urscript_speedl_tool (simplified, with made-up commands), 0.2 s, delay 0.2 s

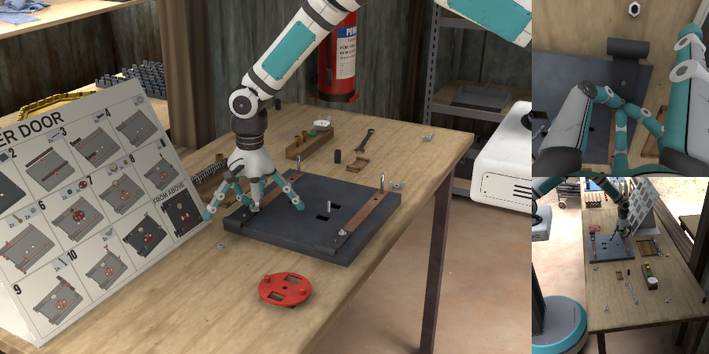R -49 663 1197, 0 100 0, -19 0 98, 10, tips 0 -12 134, 105 -34 136, 8 10 133, -7 11 133, -102 -33 138. Base. Camera 704, -1 44 90, 100 3 0

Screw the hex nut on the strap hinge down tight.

speedl(in_tool([0.001, -0.001, 0.000, 0.01, -0.02, -1.95]), a=5)
rq_move(225)
set_thumb([0.000, -0.015, 0.000])
set_index([-0.001, -0.001, -0.003])
set_middle([0.013, 0.014, 0.000])
set_ring([-0.010, 0.007, 0.000])
set_little([0.000, 0.000, 0.000])
set_base([0.000, 0.000, 0.00])
